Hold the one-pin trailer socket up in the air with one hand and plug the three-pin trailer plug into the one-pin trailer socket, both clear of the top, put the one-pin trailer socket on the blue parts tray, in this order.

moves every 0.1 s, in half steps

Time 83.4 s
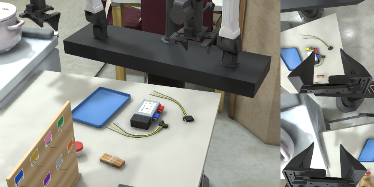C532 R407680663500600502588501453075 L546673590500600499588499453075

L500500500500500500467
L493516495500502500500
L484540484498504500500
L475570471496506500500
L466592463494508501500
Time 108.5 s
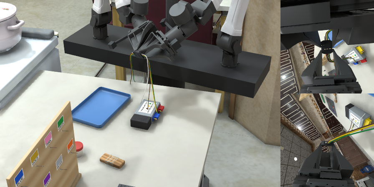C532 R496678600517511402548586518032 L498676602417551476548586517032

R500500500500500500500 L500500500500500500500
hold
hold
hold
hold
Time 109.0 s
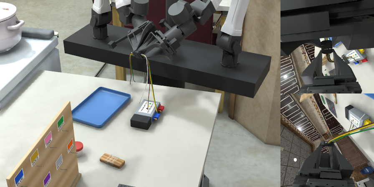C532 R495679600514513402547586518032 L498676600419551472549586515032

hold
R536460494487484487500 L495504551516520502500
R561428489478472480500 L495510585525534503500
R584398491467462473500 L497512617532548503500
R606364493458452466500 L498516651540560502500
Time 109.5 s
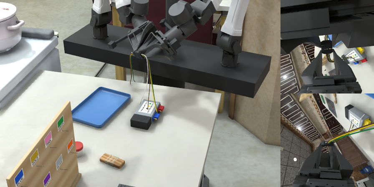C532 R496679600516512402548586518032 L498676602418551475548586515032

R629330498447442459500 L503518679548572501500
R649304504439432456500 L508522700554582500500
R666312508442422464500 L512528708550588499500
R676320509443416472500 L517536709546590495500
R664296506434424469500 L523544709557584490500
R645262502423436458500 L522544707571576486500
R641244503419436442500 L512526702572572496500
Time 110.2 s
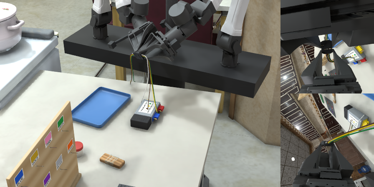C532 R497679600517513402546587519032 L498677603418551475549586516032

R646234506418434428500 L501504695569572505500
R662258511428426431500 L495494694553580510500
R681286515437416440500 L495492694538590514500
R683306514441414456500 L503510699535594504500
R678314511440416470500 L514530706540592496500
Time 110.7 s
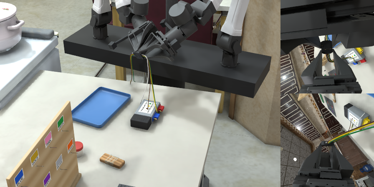C532 R497679600518513403548586520032 L498677603418551476549586515032

R660290509432428469500 L520540705555584490500
R641262505423438460500 L520540703567576489500
R637244505420440444500 L509522696570572496500
R642234507418436430500 L498500689567572505500
R660256511428428431500 L494490690551578511500
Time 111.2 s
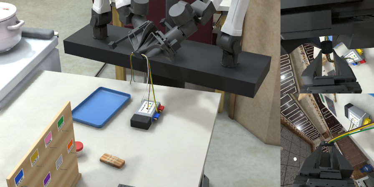C532 R497678600517511402549585519032 L498677603417551476548586518032

R677284515437418440500 L492488690538588514500
R681302515441416456500 L503506695535592506500
R674312513440418470500 L516526699540592496500
R656288507432428469500 L522538701553582490500
R639260501423438462500 L521540699567574489500
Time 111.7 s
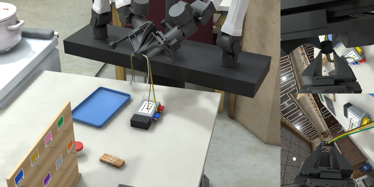C532 R497679600519512403547586520032 L498677603418552477549586515032

R635244504418440449500 L509522692568570497500
R639234505418438434500 L496500684565572507500
R658256509426428434500 L491490682552578513500
R676284513437418442500 L492488686538586514500
R678302513441418456500 L502508691535588504500
R674312511442420470500 L513530698540590496500
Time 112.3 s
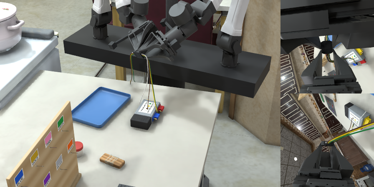C532 R497679600518512402549585519032 L498677603417551477548586516032

R658292507434428471500 L519542699551582488500
R641266501424436464500 L521544699563576485500
R637248503420438448500 L511524692566572495500
R641240505420436434500 L498502685561572504500
R658260509429426435500 L494492686549578511500
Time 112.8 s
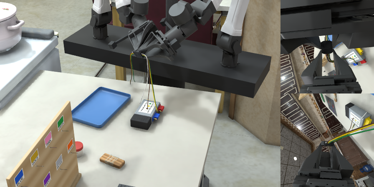C532 R497678600517511402549586518032 L498676603417551477548586517032

R670286512439420440500 L489488682538582514500
R654308508444430450500 L493500660535572508500
R631332500449442459500 L496514633532558501500
R606362497458454468500 L495512601526542501500
R582394493467464475500 L493508569518530500500
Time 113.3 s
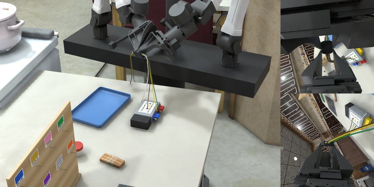C532 R497679600517512402548586519032 L498676602417551476548586517032

R558424494478476482500 L496504535508516501500
R534452494485486490500 L497500508502504502500
R518472496491494493500 L494498505500502502500
R506488495496500496500 L494498505500502502500
R504490496498500498500
R504490496
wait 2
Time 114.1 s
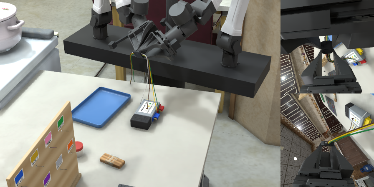C532 R496679600516513402547586519032 L498676601418551475548586517032

L492498505500502502520
hold
L494500505
hold
L506492501502502502513
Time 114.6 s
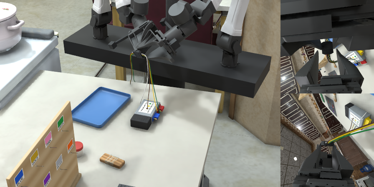C532 R496679600516513402547586519032 L498676602418551475548586517052

L524476499504506504500
R501488492499498494500 L545466491500506500500
R495484487505494487500 L565464469491502491500
R486484481512492483500 L566478455484502480500
R473484477520494478500 L555502448483502472500
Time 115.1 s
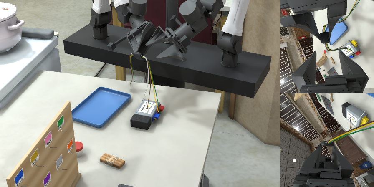C532 R495681599520518404550583526032 L509673597421557476555582514065

R467486475524498477500 L541514453485502469500
R465488476525500475500 L532518460489502473500
R467496477528502477500 L521514472494502481500
R468506479530502477500 L512508483
R468510479530504477500
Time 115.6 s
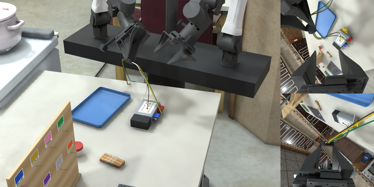C532 R488684595524536410562566543032 L515676590431567472568573505065

R468510479527506475500
R469514477527506475500
R469526477530506477500
R466536480532506476500
R466542480531506474500
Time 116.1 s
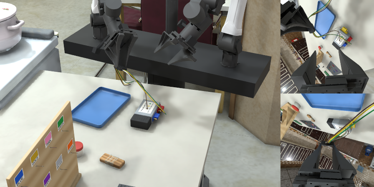C532 R479690590530554421575538554032 L516677589431567472569572505065

R465550478529506475500
R465560476528506477500
R465572474524506479500
R465576472520504480500
R469570473516504482500
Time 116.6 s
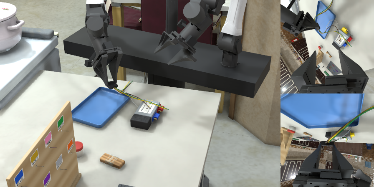C532 R471706586537564433582511556032 L516677589431567472569572505065

R473556475512502485500
R482536478507502489500
R490516483
R497504490
hold
hold
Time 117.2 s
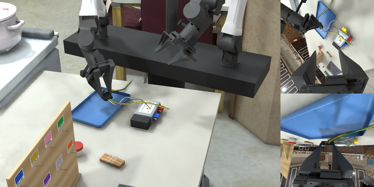C532 R467714584541566437583502556032 L516677589431567472569572505065

R496510496500500498500
R490520499500500500500
R484528500500500502500
R480534504502500502500
R479544508506502501500
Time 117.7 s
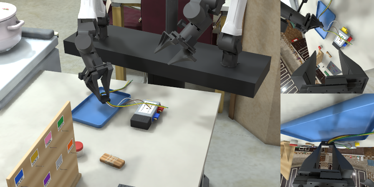C532 R464718584540567437583503555032 L516677589431567472569572505065

R479550512508502501500
R483546512506502503500
R485538512506502503500
R489526507
hold
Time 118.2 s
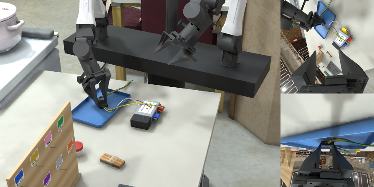C532 R462723586538570440584501554032 L516677589431567472569572505065

hold
hold
R490508497498500500518
R491498491496500500533
R493478495
R496454500
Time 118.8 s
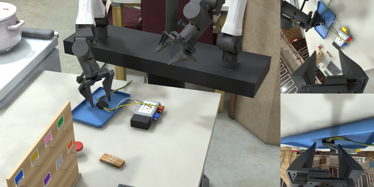C532 R462723586539570440584500554065 L516677589431567472569572505065

R491426513498498500500
R484402524496498500500
R474388535
R467392546
R467414550
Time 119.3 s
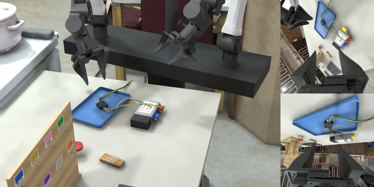C532 R457701593538569438584502555065 L516677589431567472569572505065

R477442545
R490470533
hold
hold
hold
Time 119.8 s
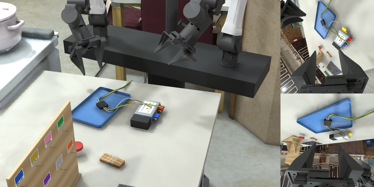C532 R455697597539570440584501555065 L516677589431567472569572505065

R499490506
hold
hold
hold
hold
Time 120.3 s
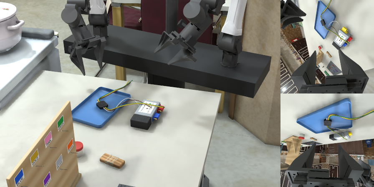C532 R455697597539570440584501555065 L516677589431567472569572505065

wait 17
L502500496
done
